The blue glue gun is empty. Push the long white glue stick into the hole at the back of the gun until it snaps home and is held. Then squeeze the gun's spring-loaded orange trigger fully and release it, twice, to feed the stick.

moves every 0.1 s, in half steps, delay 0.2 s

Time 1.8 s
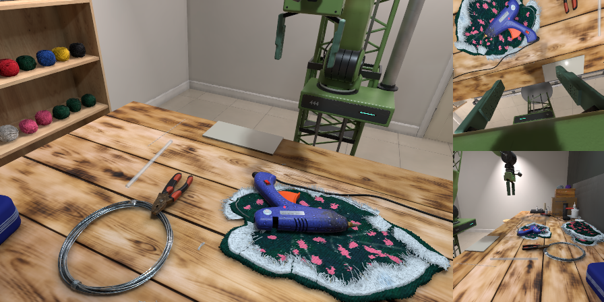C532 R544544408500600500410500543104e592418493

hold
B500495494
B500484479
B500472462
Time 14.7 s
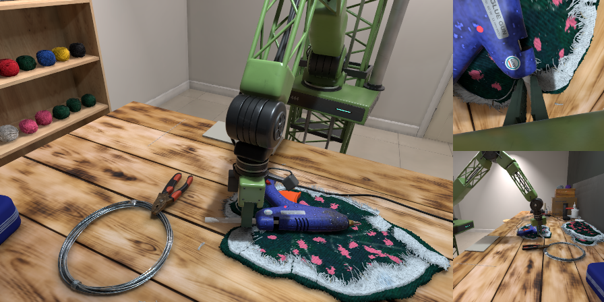C532 R515623361499600490496490401009e549472434

R511496493502484498500
R513498493500484498500
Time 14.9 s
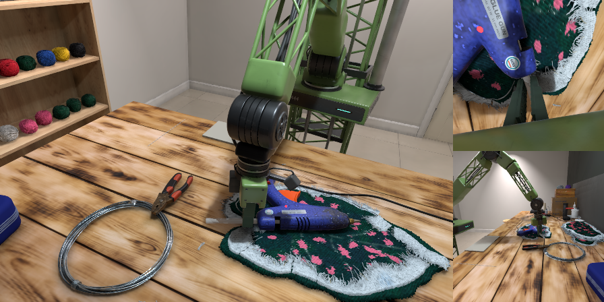C532 R516623360500600491503492400009e550472433

R513498493500482498500
R513498491502482498500
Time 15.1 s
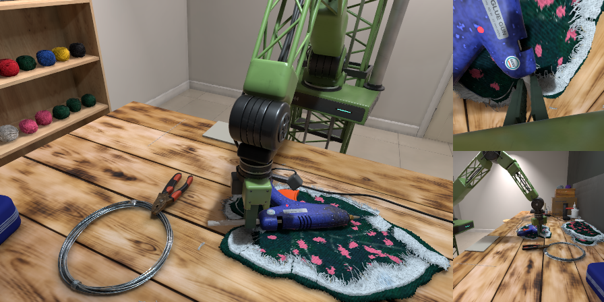C532 R517623360500600492509492401009e550472433

R513498491500482498500
R515498493500482500500
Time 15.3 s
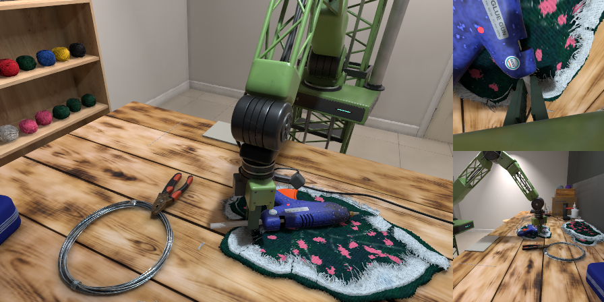C532 R519623359501600492515492402009e551472432

R515498493500482498500
R515498493500482498500
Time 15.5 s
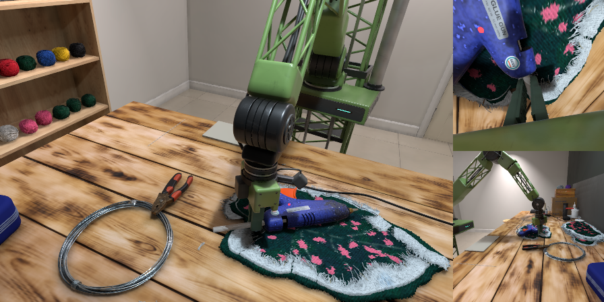C532 R520623358501600492522492403009e552472432

R514498495500484498500
R516498495500482498500
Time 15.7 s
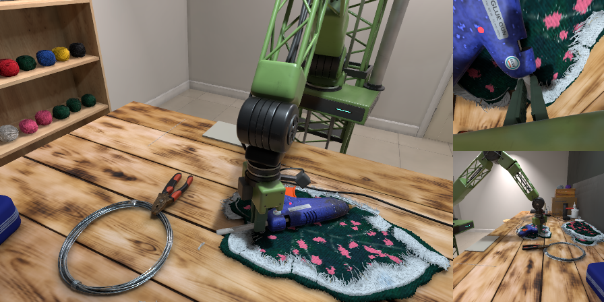C532 R522623357502600492529492405009e552472431

R516500495502482498500
R512500495502486498500
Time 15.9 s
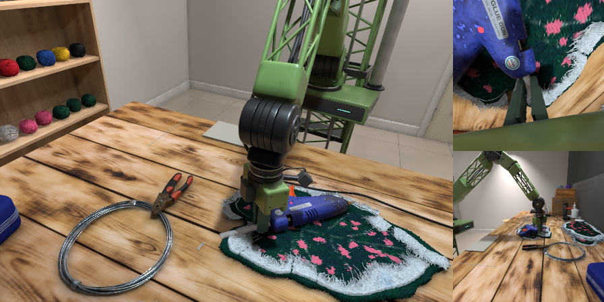C532 R523622357502600492534492406009e553472431

R510498497500490498500
R506498498500494498500
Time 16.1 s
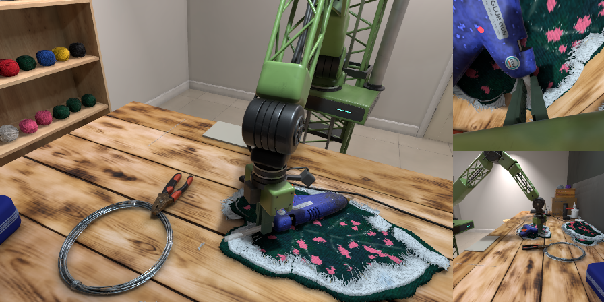C532 R525623356503600493541492409009e554473430

hold
hold
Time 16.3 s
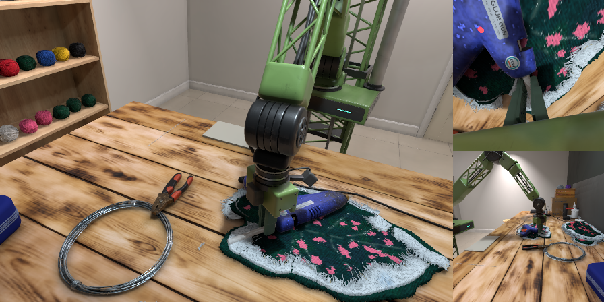C532 R526623356504600493543492410009e554473430

hold
R500500500500500500513
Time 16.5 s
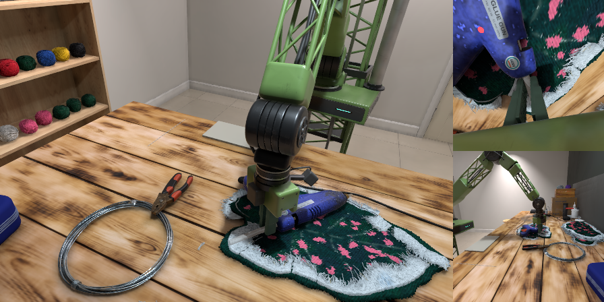C532 R526623356504600493544492410009e554473430

hold
hold
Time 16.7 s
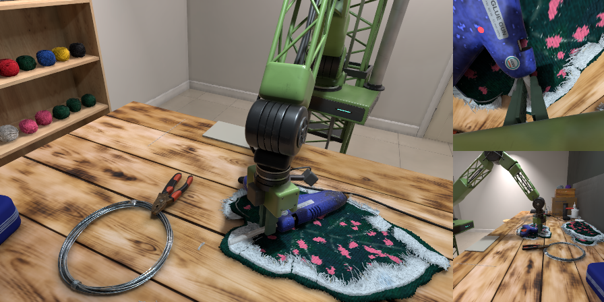C532 R526623356503600493544492410011e554473430

hold
hold
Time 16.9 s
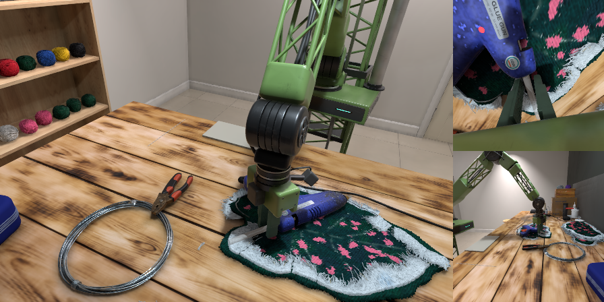C532 R526623356503600493544492410023e554473430

hold
R500472500500504500540
R500444502500510500540
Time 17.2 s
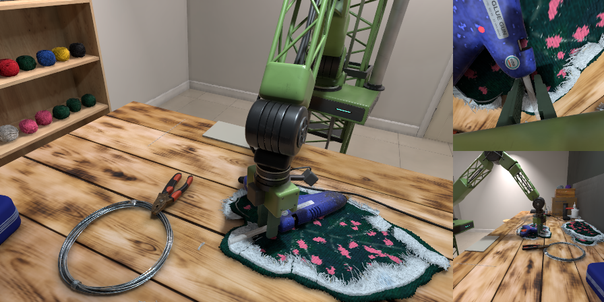C532 R526623356504600493544492410023e554473430

R503428510502518500540
R507434517502528500540
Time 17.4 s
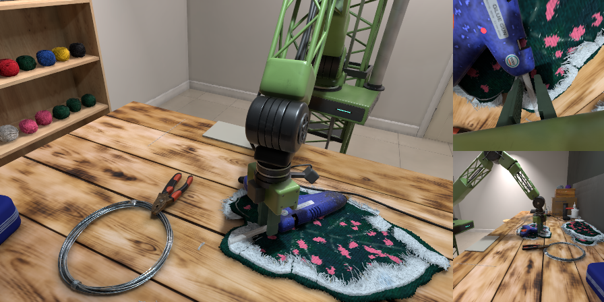C532 R526617356503600493540492409030e555469433

R512454527502542500540
R513478535504554498529
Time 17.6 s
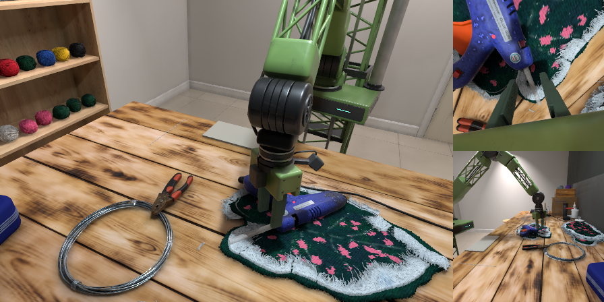C532 R527610358502600493531493405057e557464437

R515498539504558498500
R517500542504558498500
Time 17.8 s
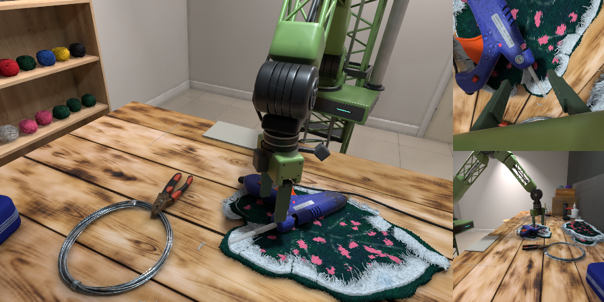C532 R528607361502600494512494401085e559461439

R518500544504558498500
R518504544504560498500
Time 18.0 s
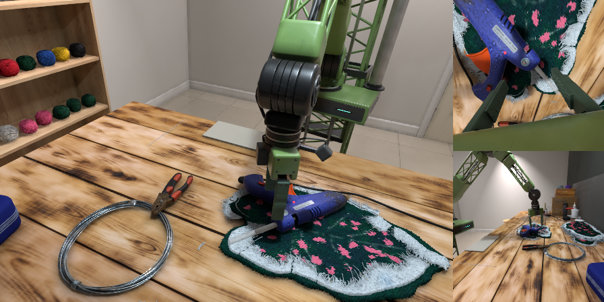C532 R530607366501600495490495401086e560458441

R518500546504560500500
R518500544504558500500
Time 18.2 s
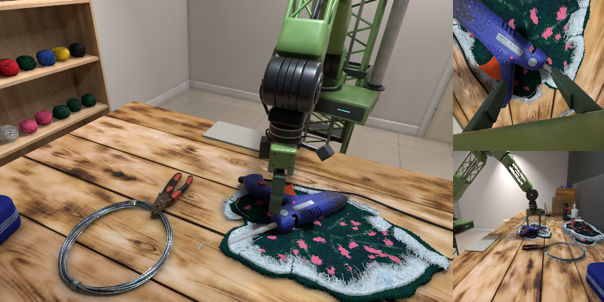C532 R532607371500600496468496405086e561456443

R516504544504558498500
R516502544504558498500
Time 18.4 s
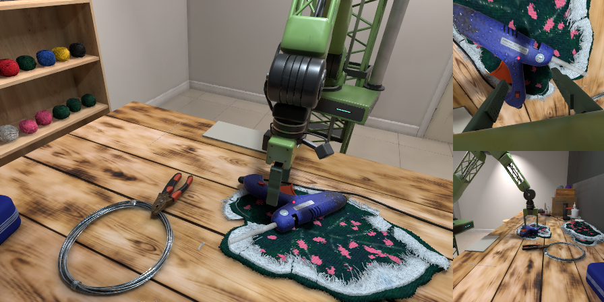C532 R534607376499600497448497415086e562454445

R515500537502550498500
R514500529502540498500
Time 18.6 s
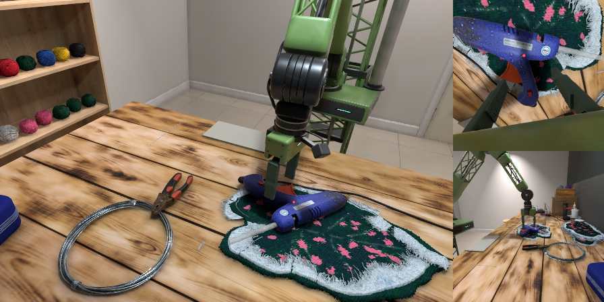C532 R535607380500600499431499428086e563453446

R508502521502528498500
R505502512502516500500
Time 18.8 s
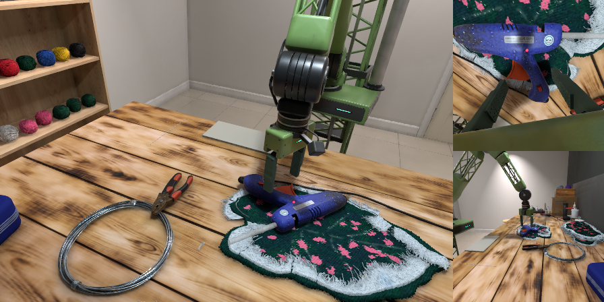C532 R537607384500600499420499440086e564451448

R502500506502508500500
hold
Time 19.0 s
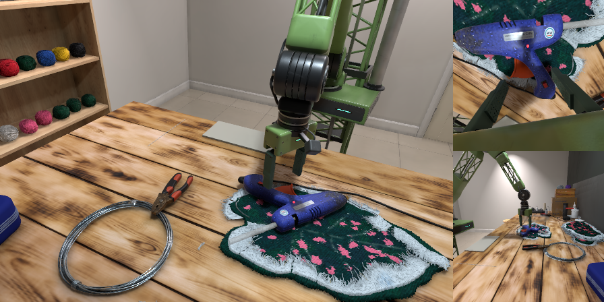C532 R537608385500600500416500445086e564451448

R500500500500500500500
hold
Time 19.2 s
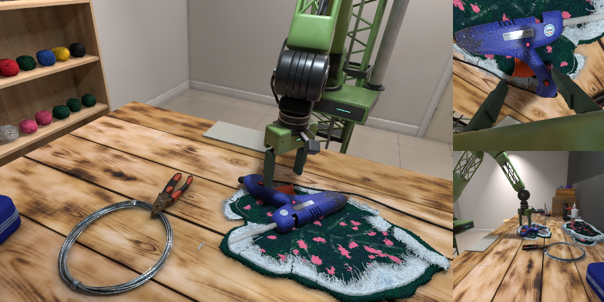C532 R537608385500600500416500446086e564451448

hold
hold
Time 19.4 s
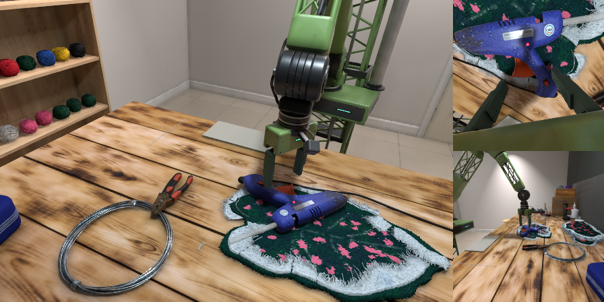C532 R537608385500600500416500446086e564451448

R498520500500500500518
R498540502
R496550502
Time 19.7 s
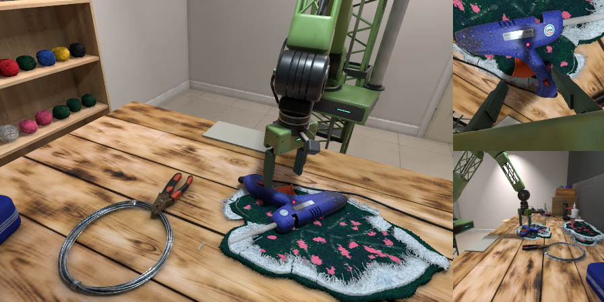C532 R537608385500600500416500446086e563452447

R498544502
R498536500
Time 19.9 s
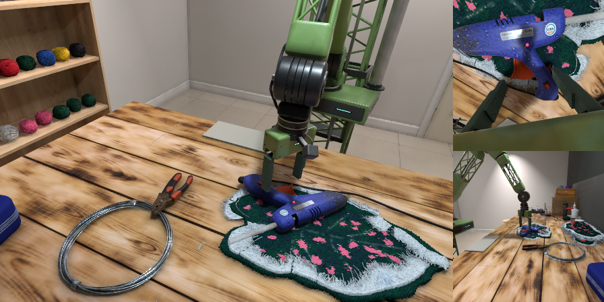C532 R537613386500600500416500446100e562455445

R500528500
R500514500
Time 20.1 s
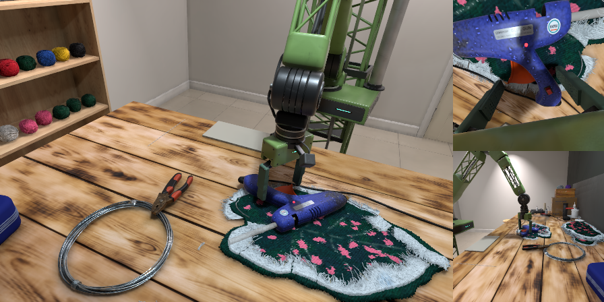C532 R537618386500600500416500446104e561457442

hold
hold
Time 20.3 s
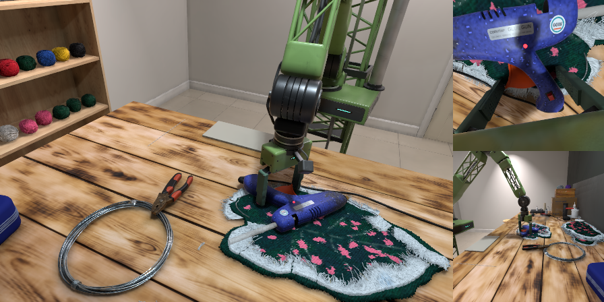C532 R537620386500600500416500446104e560458441

hold
R502500502500500500460
